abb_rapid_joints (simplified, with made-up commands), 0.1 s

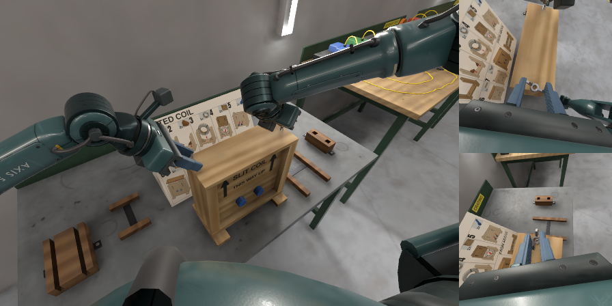R joints 109 37 -124 109 59 -90 -54, 520 -283 322, 44 -57 -70, -79 -62 0, 16. L joints 67 33 -69 113 -105 64 0, 435 -24 328, 17 -62 -77, -96 -27 0, 37. Torso joints 483. Base. Head -15 46. Camera 108 -22 672, 67 -18 -72, -26 -96 0
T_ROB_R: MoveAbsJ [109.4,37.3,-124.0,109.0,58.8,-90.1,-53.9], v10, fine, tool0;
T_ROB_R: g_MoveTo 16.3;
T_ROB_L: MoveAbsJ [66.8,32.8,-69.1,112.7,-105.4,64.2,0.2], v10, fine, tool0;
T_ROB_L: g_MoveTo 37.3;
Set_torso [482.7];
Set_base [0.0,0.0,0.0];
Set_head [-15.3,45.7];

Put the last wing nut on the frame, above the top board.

T_ROB_R: MoveAbsJ [108.3,37.9,-124.5,108.0,57.6,-88.8,-54.2], v100, fine, tool0;
T_ROB_R: g_MoveTo 0.0;
T_ROB_L: MoveAbsJ [65.8,31.1,-70.2,111.3,-107.7,63.2,0.8], v150, fine, tool0;
T_ROB_L: g_MoveTo 27.5;
Set_base [0.0,-0.1,0.0];
